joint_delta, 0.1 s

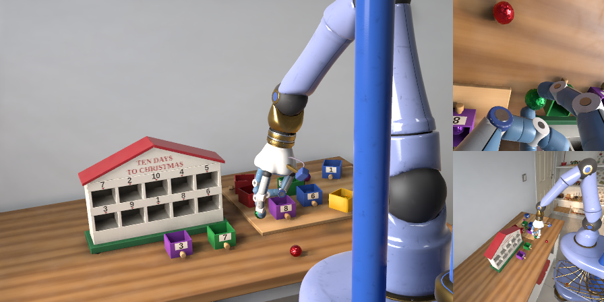R joints 8 14 22 127 11 35 -69, 415 129 89, 6 22 -97, 27 94 23, 30, tips 0 28 103, 18 10 149, -18 9 150. Torso joints 475. Base. Camera -856 625 683, 90 -29 -32, -32 -95 -5

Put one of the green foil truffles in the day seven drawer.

R381543458452448460745497t500500500i497500499m502500500
